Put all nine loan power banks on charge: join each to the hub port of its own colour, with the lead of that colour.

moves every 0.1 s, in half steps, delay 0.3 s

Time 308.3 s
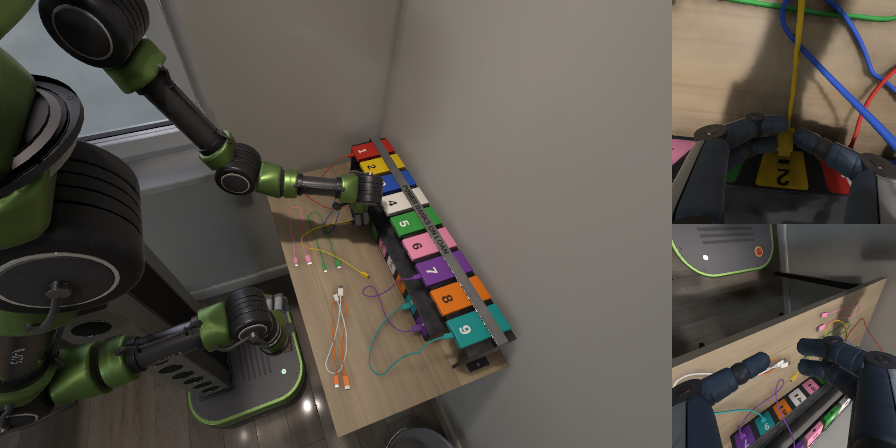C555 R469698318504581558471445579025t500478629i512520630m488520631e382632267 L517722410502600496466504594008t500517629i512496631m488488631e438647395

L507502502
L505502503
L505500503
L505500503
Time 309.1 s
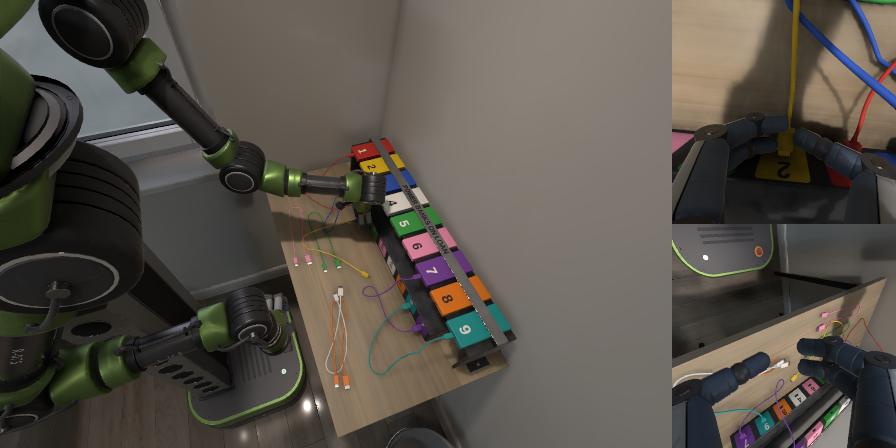C555 R469698318505581558471445579025t500478629i512520630m488520631e382632267 L520722411502600496466504594008t500517629i512496631m488488631e440646395

L512496505506502484500
L514494504506504484500
L514494504506508484500
L518496505503510489500
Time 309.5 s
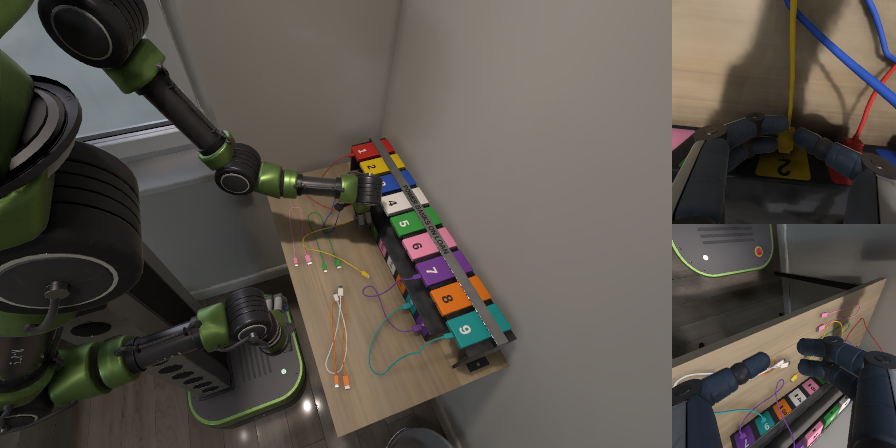C555 R468698318505581558471445579025t500478629i512520630m488520631e382632267 L520723411511599499467504594008t500517629i512496631m488488631e436648395

L518496505500512494500
L521496506501510496500
L520498505499508498500
hold
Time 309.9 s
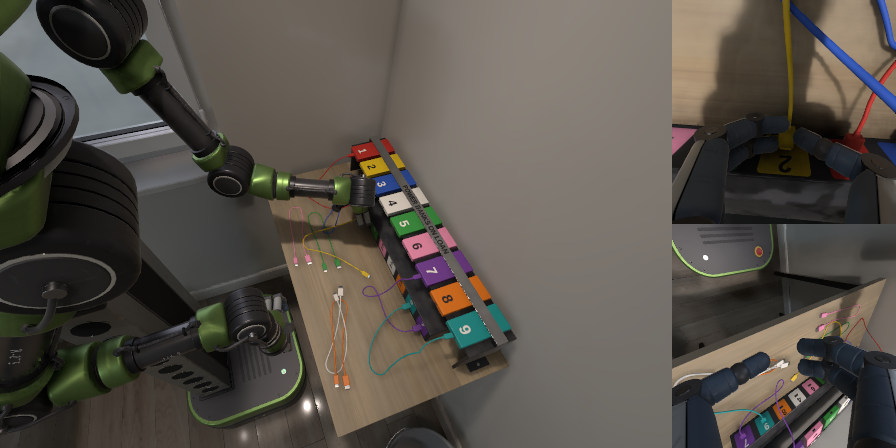C555 R468698318505581558471445579025t500478629i512520630m488520631e382632267 L521722412517599501472504596008t500517629i512496630m488489630e433649394

L518496503
hold
hold
hold
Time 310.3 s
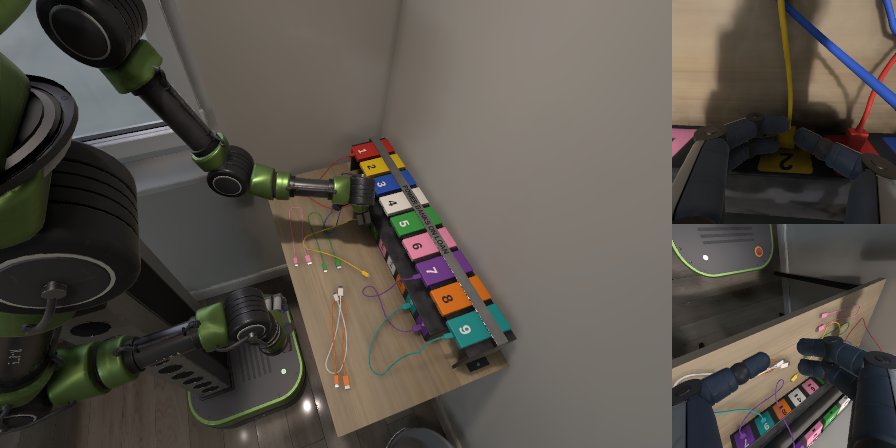C555 R468698318505581558471445579025t500478629i512520630m488520631e382632267 L522722412517599500475504597008t500517629i512496630m488489630e433649395

hold
hold
L509496502
L502496499m500502499
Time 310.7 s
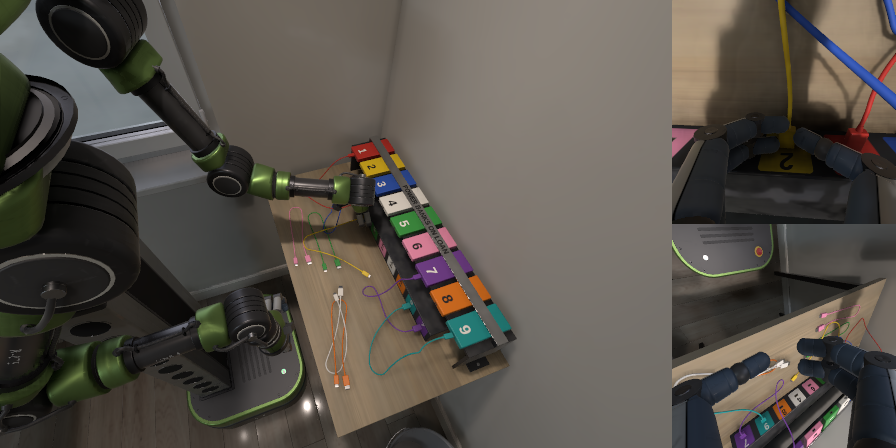C555 R468698318505581558471445579025t500478629i512520630m488520631e382632267 L522722412517599500474504597008t500517629i512496630m488489630e433649394

L499496498t500498499i500500499m500500499
L498498499t500499500i500493500m500496500
Lt500502500i500487500m500491501
Lt500503500i500485500
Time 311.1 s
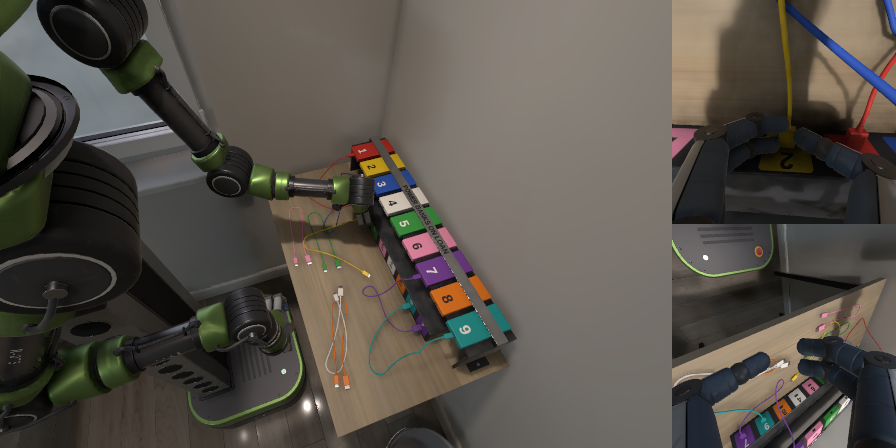C555 R469698318505581558471445579025t500478629i512520630m488520631e382632267 L522722411518598500475505597008t500518629i512496631m488490630e432650394

hold
Li500494500
Li500499500
L498496501
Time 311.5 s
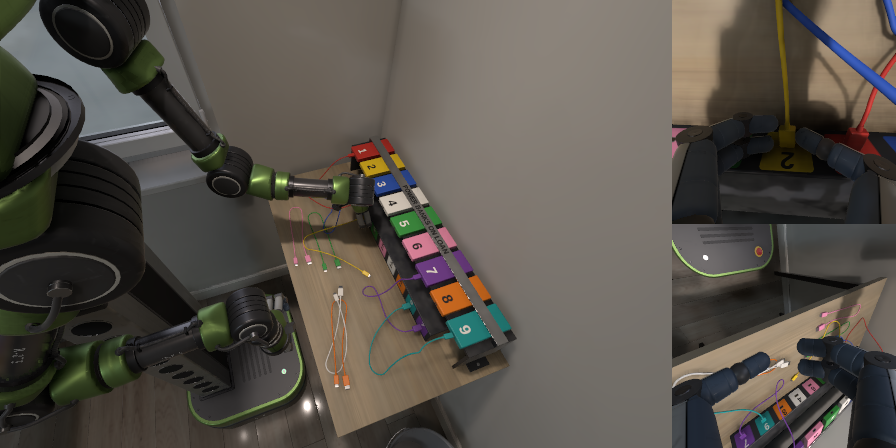C555 R469698318505581558471445579025t500478629i512520630m488520631e382632267 L522722411518598500475505597021t500520629i512482630m488482631e431650394

L496486499504496499500t500499500
L493474498505492496500t500501500i500499500m500499500
L493460496508486493500
L490456495508484493500
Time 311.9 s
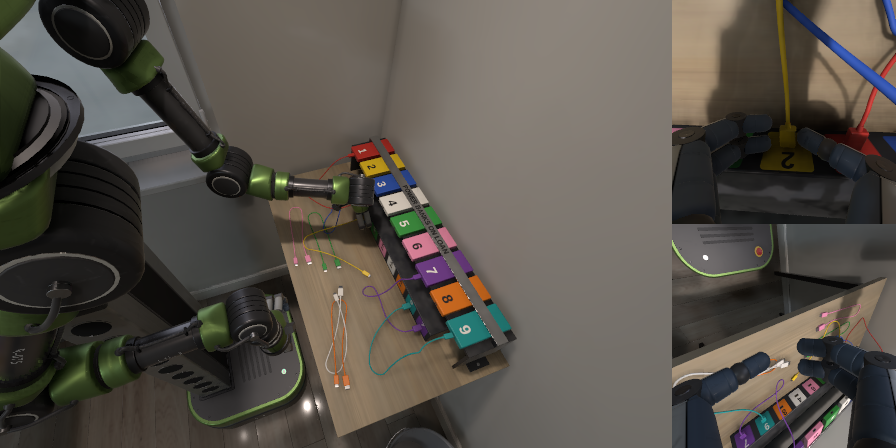C555 R469698318504581558471445579025t500478629i512520630m488520631e382632267 L522721411518598501474504597023t500521629i512481630m488481631e431650394

L493466496507488496500m500499500
L496482499
L498494501
hold
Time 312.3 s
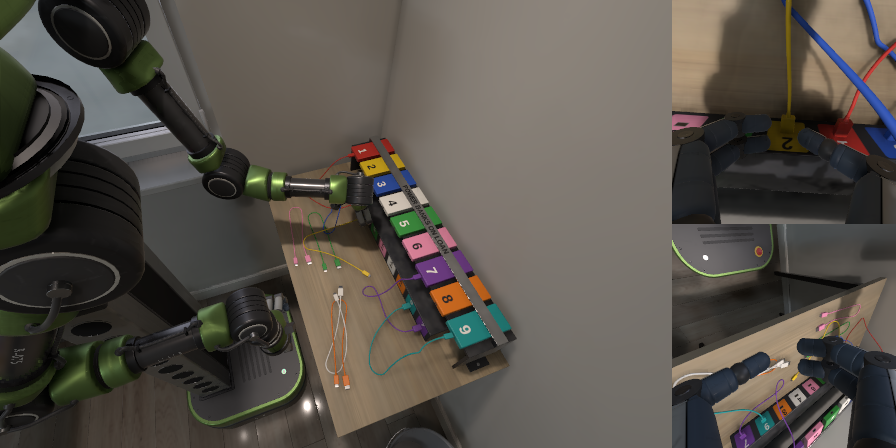C555 R469698318504581558471445579025t500478629i512520630m488520631e382632267 L520715411521598507467500594025t500522629i512480630m488480631e429651393

hold
hold
L501500477
L505502453
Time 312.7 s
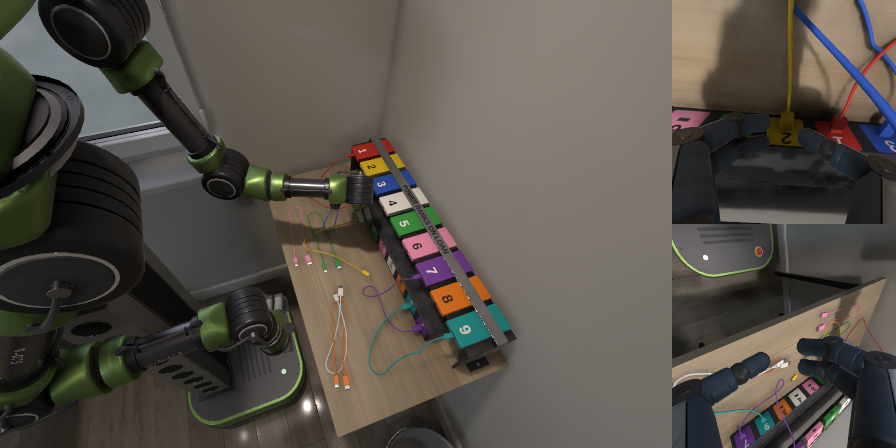C555 R469698319504581558471445579025t500478629i512520630m488520631e382632267 L520714411521598508466500594025t500522629i512480630m488479631e429651393

L508502427500506500500
L507500417499514502500
L502500414498530509500
L498498417498548513500
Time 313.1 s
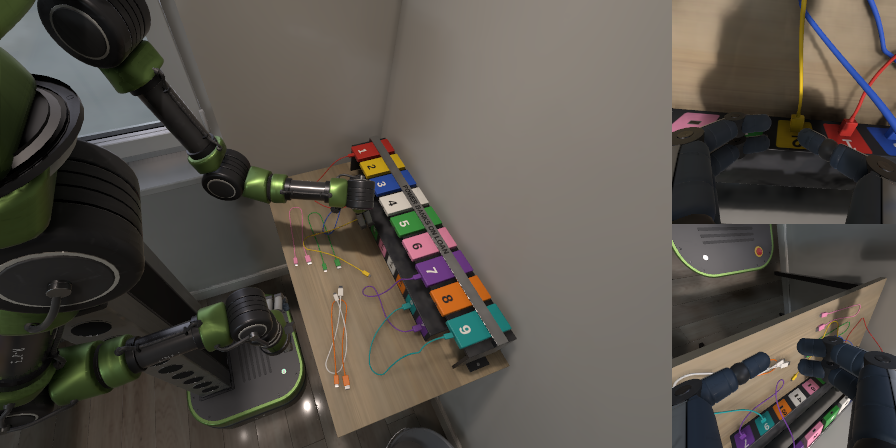C555 R469698319505581558471445579025t500478629i512520630m488520631e382632267 L521714404521597508467500594025t500522629i512480630m488479631e430650392

L495498420498560515500
L494498423498564515500
L494502423498564515500
L498504421500564515500
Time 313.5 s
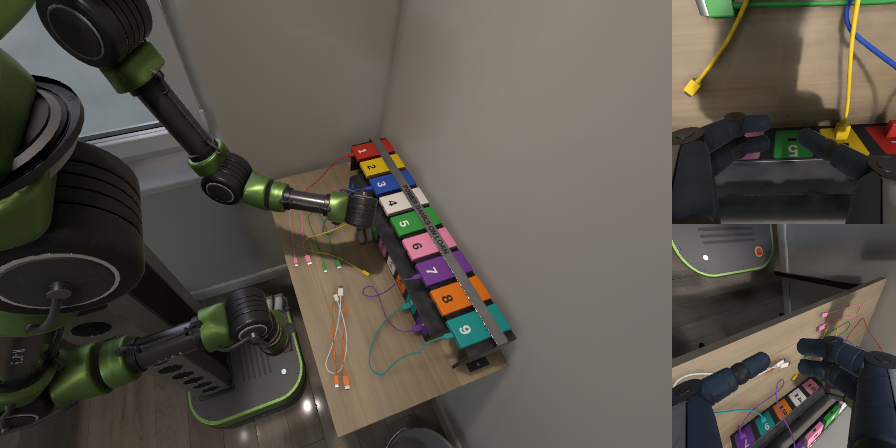C555 R469698318504581558471445579025t500478629i512520630m488520631e382632267 L522714389516599502491499600025t500522629i512480630m488479631e431650388

L500506423503564516500
L503508424504562513500
L502508430505550511500
L501508441504534507500
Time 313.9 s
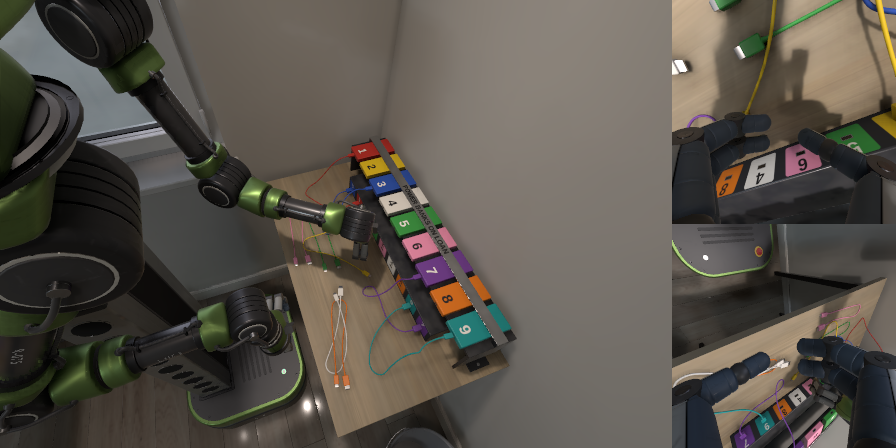C555 R469698318505581558471445579025t500478629i512520630m488520631e382632267 L521715375506600498530500595025t500522629i512480630m488479631e431650385

L499506463501518504500
hold
L499500496
hold
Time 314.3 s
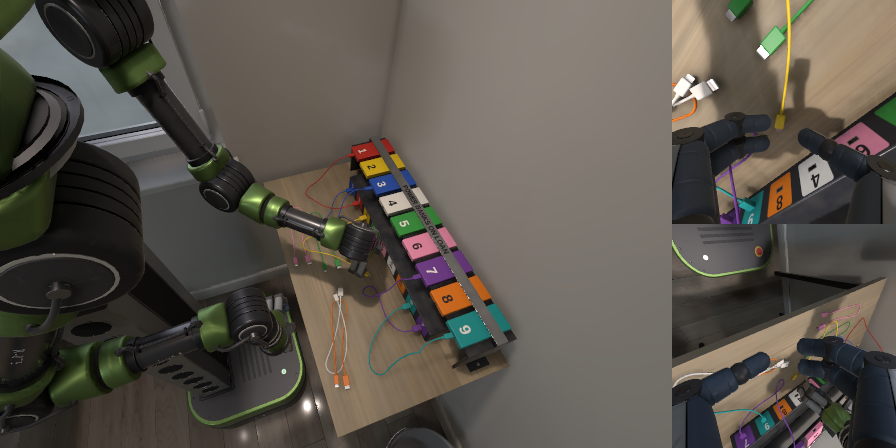C555 R469698318504581558471445579025t500478629i512520630m488520631e382632267 L522717364500600501552500585025t500522629i512480630m488479631e433648381

hold
hold
L499514502
L499528504499502498500
L500538506499504498500
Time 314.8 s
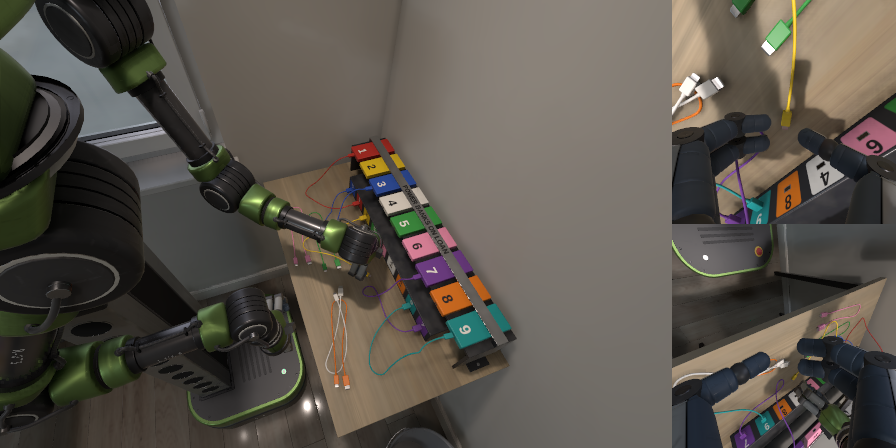C555 R469698318504581558471445579025t500478629i512520630m488520631e382632267 L522717364500600500553500585025t500522629i512480630m488479631e433648381

L499540504
L499538504500504500500
L499536502
L500530500
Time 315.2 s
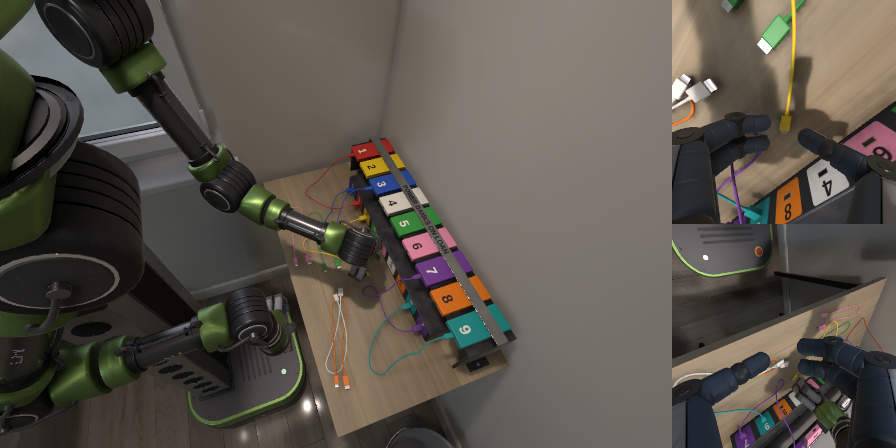C555 R469698318504581558471445579025t500478629i512520630m488520631e382632267 L522722364500600500554500584025t500522629i512480630m488479631e434648381

L500524500
L498514501
hold
Lt500498501i500504500m500504500
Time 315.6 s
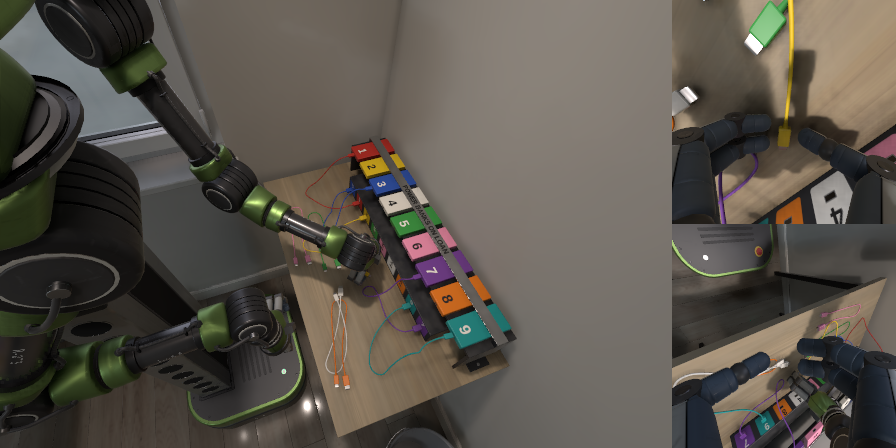C555 R469698318504581558471445579025t500478629i512520630m488520631e382632267 L522728364500600500555500583025t500522629i512480630m488479631e436647380

Lt500497501i500505500m500505500
hold
L496508499t500497501i500505500m500505500
Lt500497501i500504500m500505500
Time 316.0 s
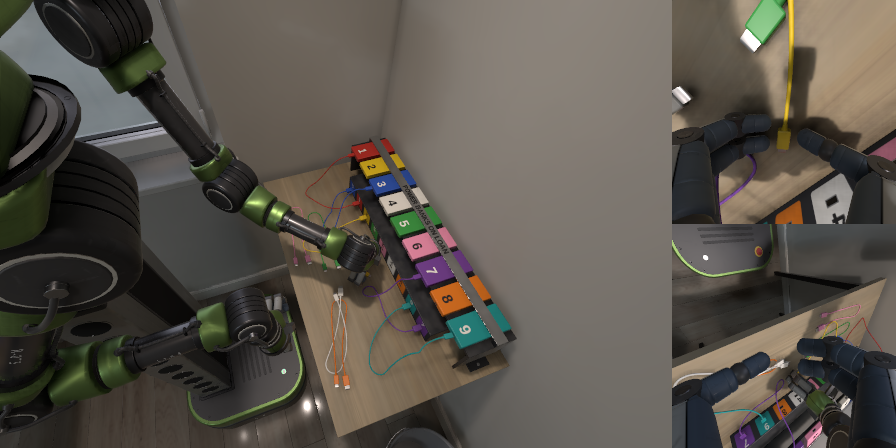C555 R468698318505581558471445579025t500478629i512520630m488520631e382632267 L522728364501600500555499583023t500521628i512481630m488481630e436647380

Li500504500
Lt500497502i500504501m500505501
Lt500497502i500504501m500504501
Li500504500m500505500
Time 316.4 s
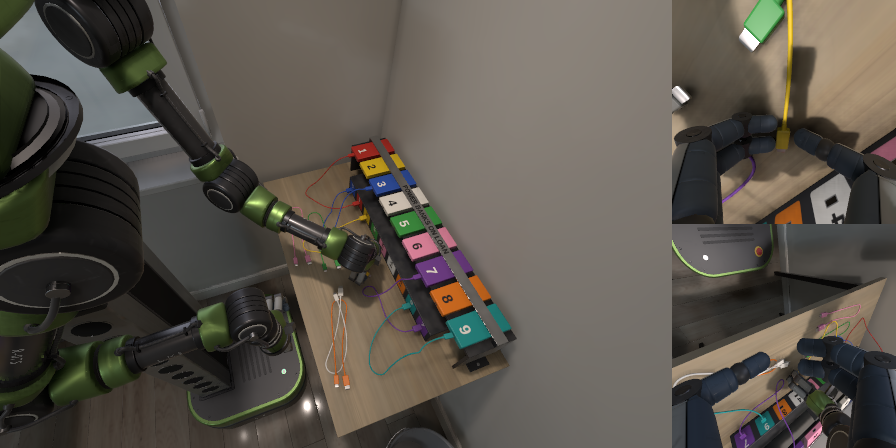C555 R469698318505581558471445579025t500478629i512520630m488520631e382632267 L522728364501600500555499583013t500517628i512486630m488487630e436647380

Lt500502501i500505500m500499500
Li500505500
Li500505500
Li500505500m500499500
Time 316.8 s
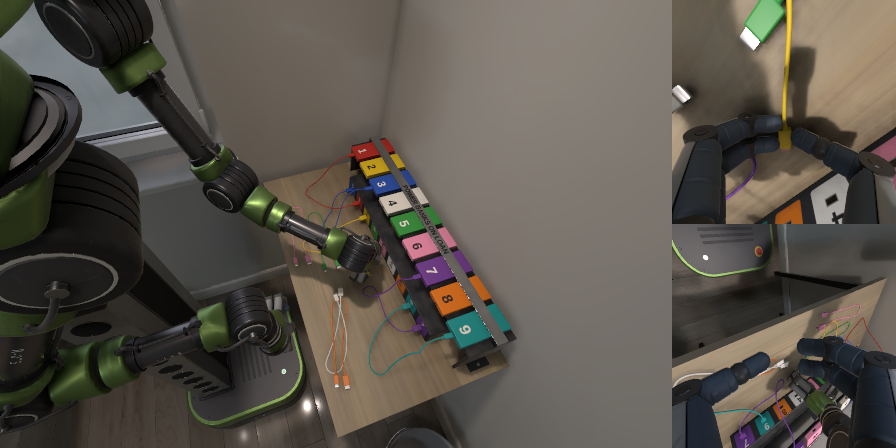C555 R468698318505581558471445579025t500478629i512520630m488520631e382632267 L523728364501600500555499583007t500515629i512491631m488490631e436647380

Li500505500
Li500505500
Li500501500
Lt500499500i500502499m500502499
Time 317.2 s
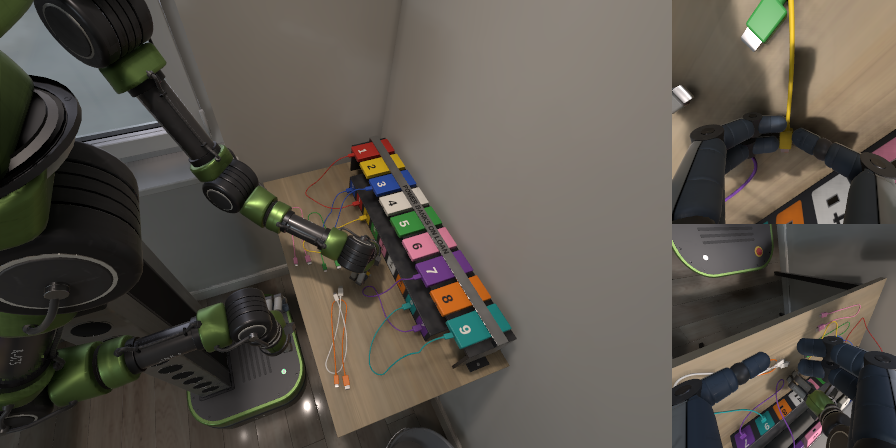C555 R468698318505581558471445579025t500478629i512520630m488520631e382632267 L522728364501600500555499583008t500516628i512494631m488489631e436647380

Lt500497499i500503498m500504498
hold
hold
L496500501m500502499
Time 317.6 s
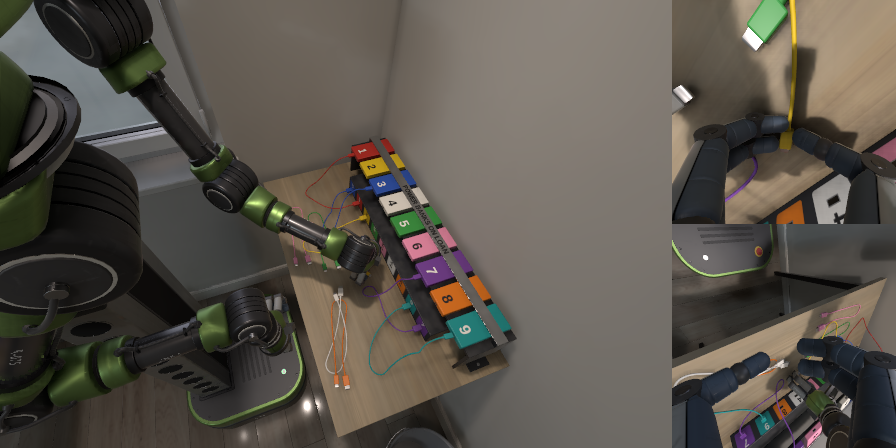C555 R468698318505581558471445579025t500478629i512520630m488520631e382632267 L522728364501600500555500583007t500516628i512495631m488489630e436647380

L496494501
L497488503
L497480503
L498476501t500498500i500502499m500501500
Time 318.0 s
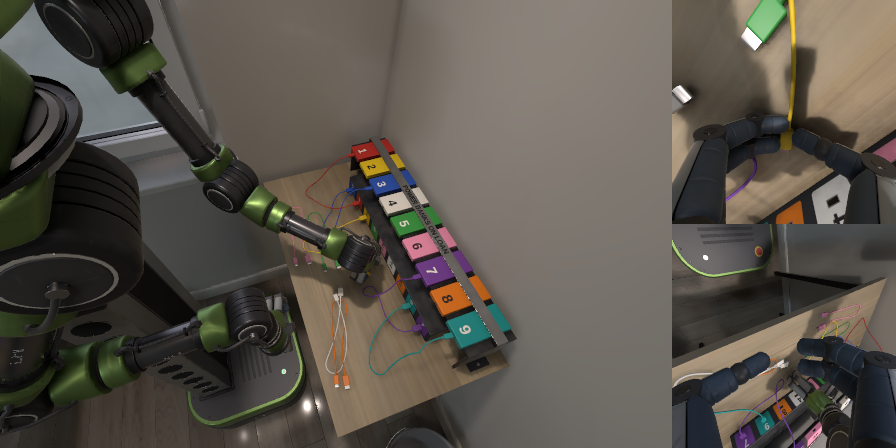C555 R469698318505581558471445579025t500478629i512520630m488520631e382632267 L522728364500600500555500583006t500516628i512496630m488490630e436647380

L496470501500498500500
L492460502500492500500
L485446506500486500500m500502499
L477428513500478500500
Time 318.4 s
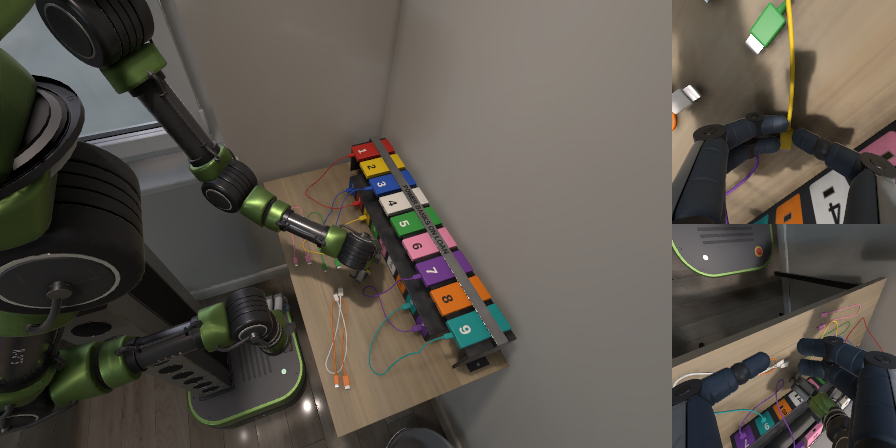C555 R469698318504581558471445579025t500478629i512520630m488520631e382632267 L522725364500600500555500583007t500516629i512495631m488490630e434648381

L470410517500472500500i500503498
L466394525500464500500t500497499
L458386529500460500500m500503499
L458380533500456500500i500504498
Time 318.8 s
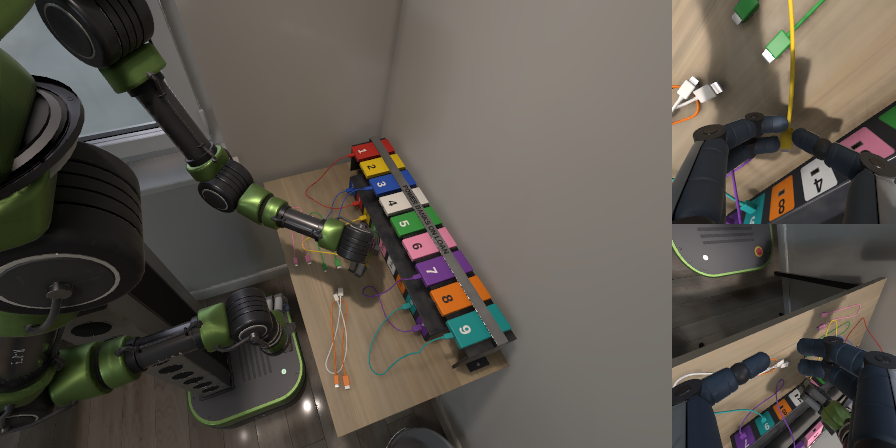C555 R469698318504581558471445579025t500478629i512520630m488520631e382632267 L519713366501600500545500589006t500516629i512495631m488490630e431649382

L455380538499456498500
L454380541494466485500
L452380543488478472500t500496499
L448384551487486462500t500496498
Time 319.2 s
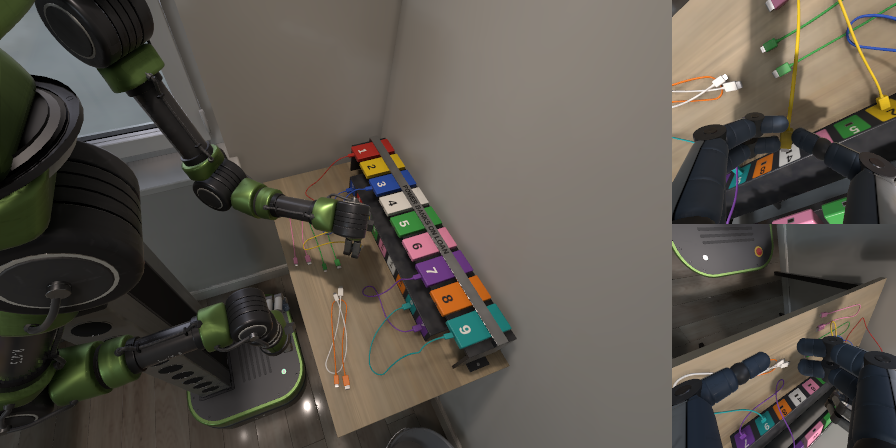C555 R469698318504581558471445579025t500478629i512520630m488520631e382632267 L512692372502600500521500598006t500516629i512496631m488490631e427651385

L446386558486488460500
L445394566489484462500m500503498
L445404577490482465500
L447424591494476473500
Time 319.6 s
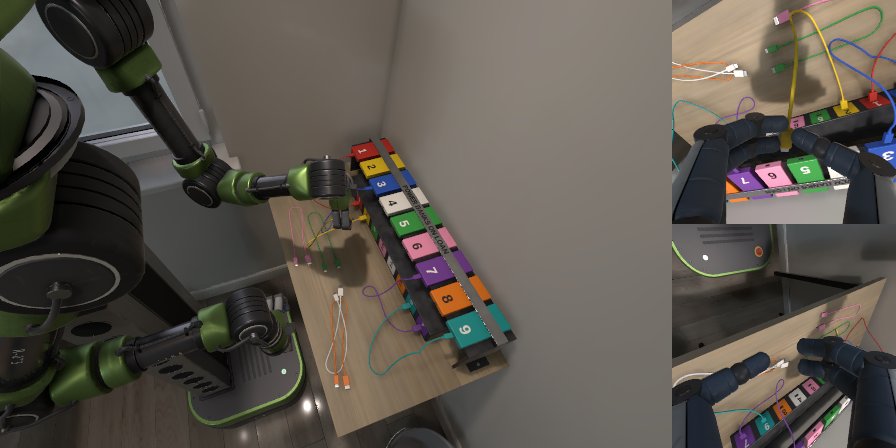C555 R469698318504581558471445579025t500478629i512520630m488520631e382632267 L504672380522597493510505599006t500515629i512495631m488490631e415654390

L447446603496472480500
L452476614500466492500
L458502621500462500500
L472532619501460510500
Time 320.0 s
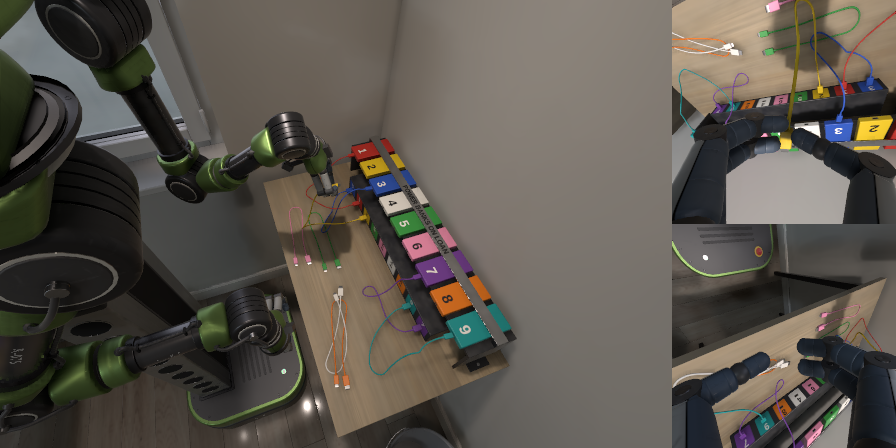C555 R468698318505581558471445579025t500478629i512520630m488520631e382632267 L495657395540591492498509600005t500515629i512495631m488490630e404655394

L485556613501462516500
L500578600499466525500
L515594587499472532500
L530604574496478537500
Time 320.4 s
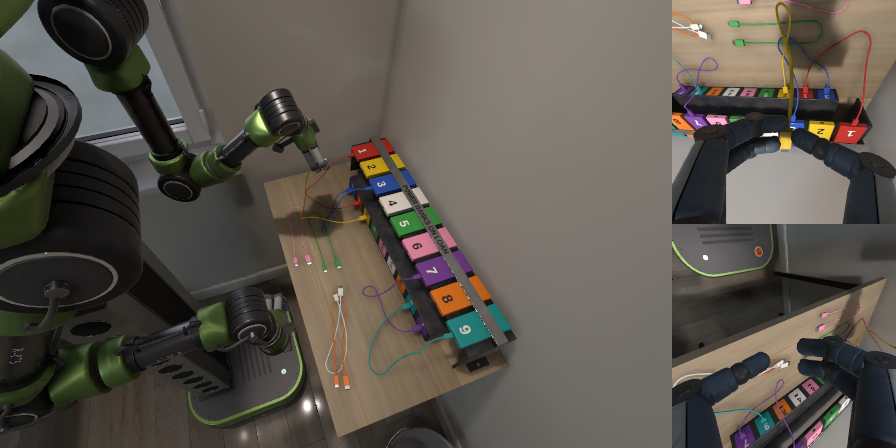C555 R468698319505581558471445579025t500478629i512520630m488520631e382632267 L489661416538592501475509596005t500515629i512495631m488490630e400655394

L542608565495482539500
L559602551492488538500
L570594540491494534500
L578574531494504521500
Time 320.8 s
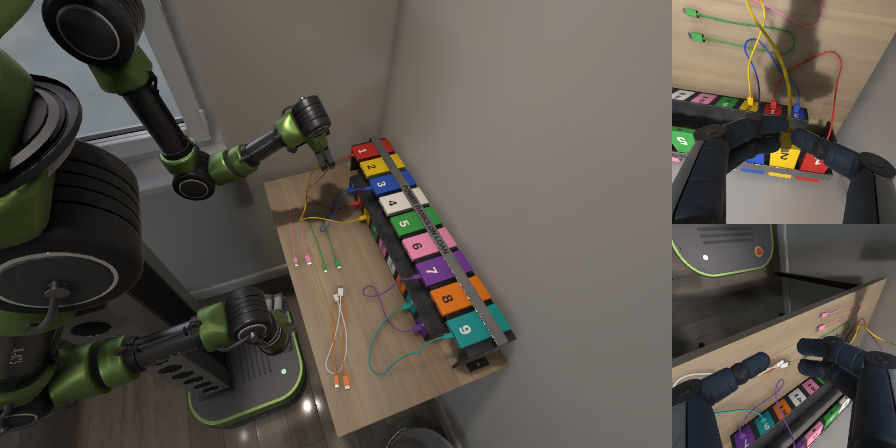C555 R468698318505581558471445579025t500478629i512520630m488520631e382632267 L493678430518598503459505591005t500515629i512495631m488490630e412654397

L574558526497512509500
L563538521498514501500
L547524517499512496500
L528512510
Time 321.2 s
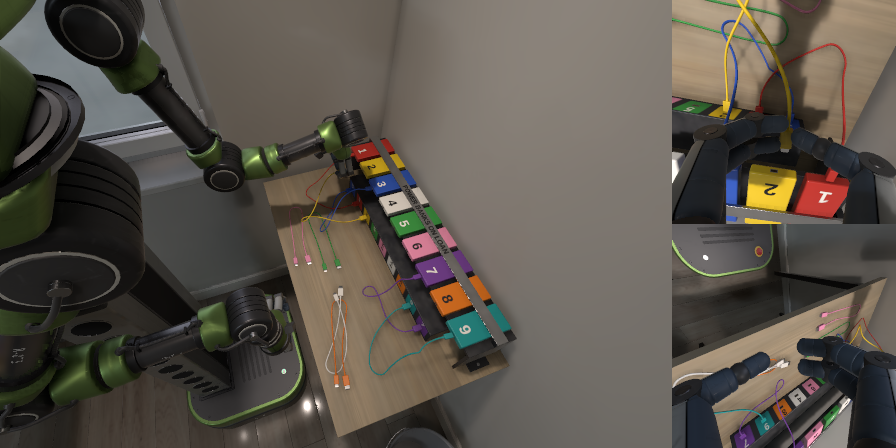C555 R469698319504581558471445579025t500478629i512520630m488520631e382632267 L506693437502600498459502591005t500515629i512495631m488490630e429650401

hold
hold
hold
hold
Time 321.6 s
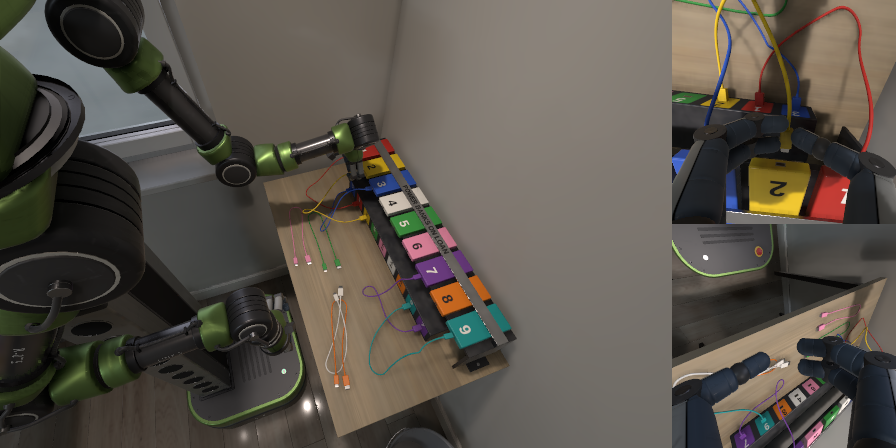C555 R469698319505581558471445579025t500478629i512520630m488520631e382632267 L512697439503600497464503593005t500515629i512495631m488490630e434649403

L504494501501506502500
L511490501503510503500
L513492502
L511496501
L507498502
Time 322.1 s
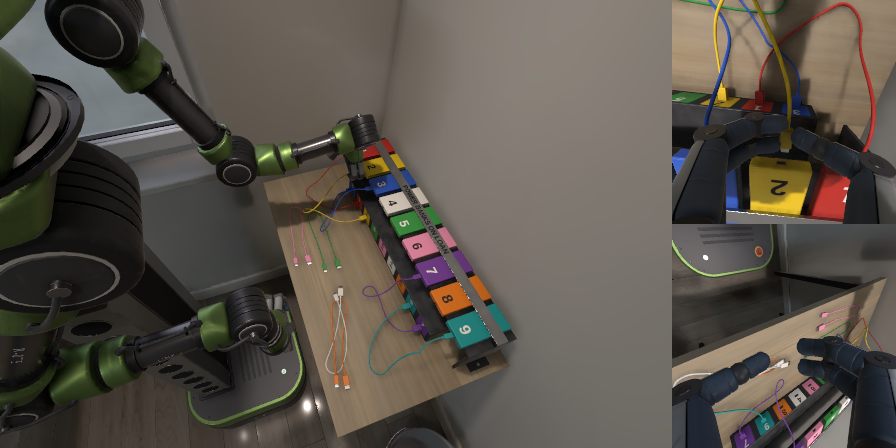C555 R469698319504581558471445579025t500478629i512520630m488520631e382632267 L513696439502600498466503594005t500515629i512495631m488490630e435648403

L507498502
L507500502
L507502502
L505502503
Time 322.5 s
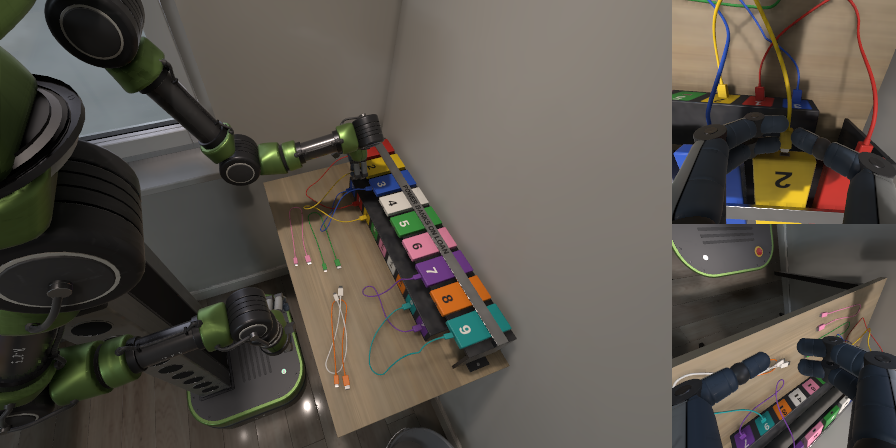C555 R469698319504581558471445579025t500478629i512520630m488520631e382632267 L515695440502600499468502595005t500515629i512495631m488490630e436647403

L502500501
hold
hold
L504500501
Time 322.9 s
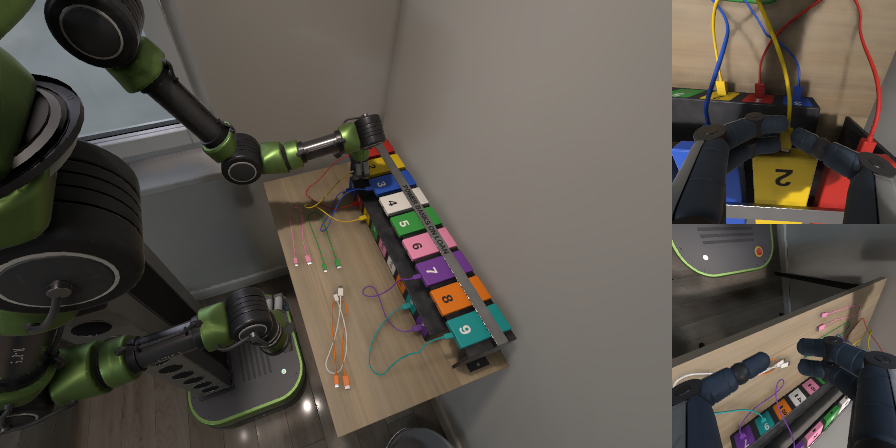C555 R469698319505581558471445579025t500478629i512520630m488520631e382632267 L516696440502600499468502595005t500515628i512496631m488490630e438647403

L507498502501500498500
L509496503505500488500
L509496503508500477500
L510496505512504463500
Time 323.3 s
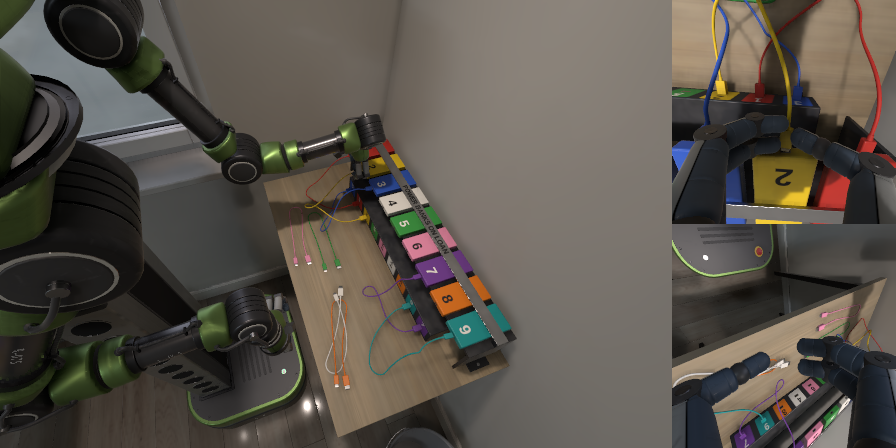C555 R469698319505581558471445579025t500478629i512520630m488520631e382632267 L517696440502600499468502595005t500515628i512495631m488490630e438647403

L512494505514508456500
L516494504514512456500
L518492505511512466500
L521492506506510477500
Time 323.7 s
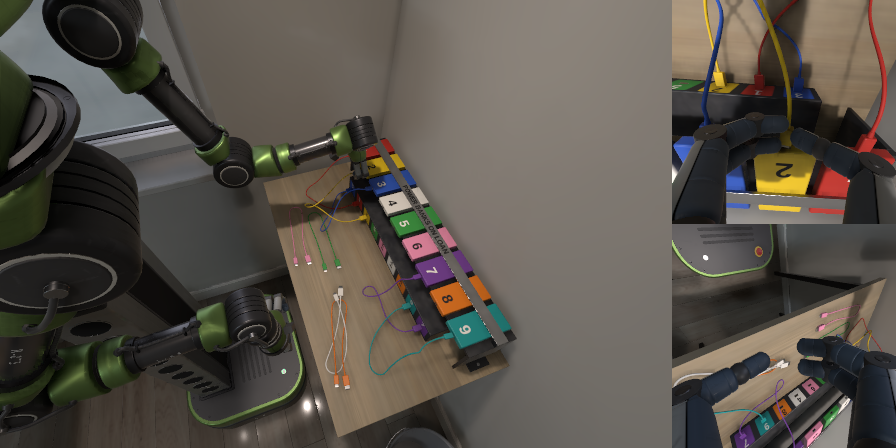C555 R468698318505581558471445579025t500478629i512520630m488520631e382632267 L517696440519598505470501595004t500515628i512496631m488491630e429650401

L523494508503508489500
hold
L518500505501502498500
hold
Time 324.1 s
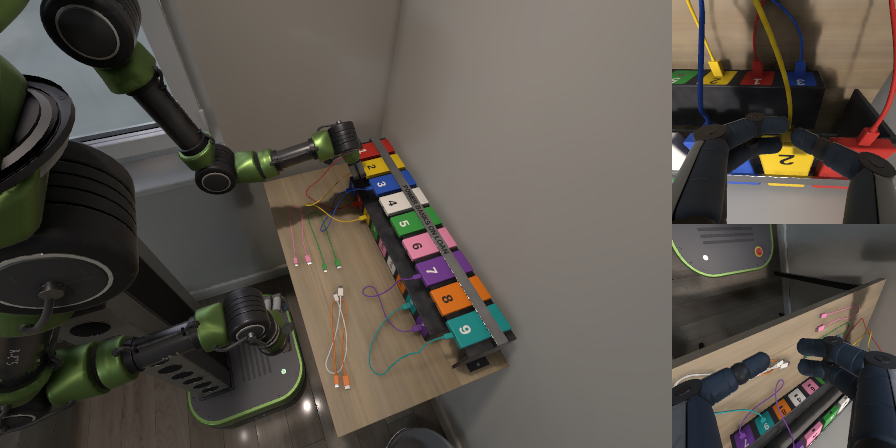C555 R468698318505581558471445579025t500478629i512520630m488520631e382632267 L518695441534594507476501597003t500515628i512496629m488492629e421653399

L518496505
hold
hold
L521496506
L523496508
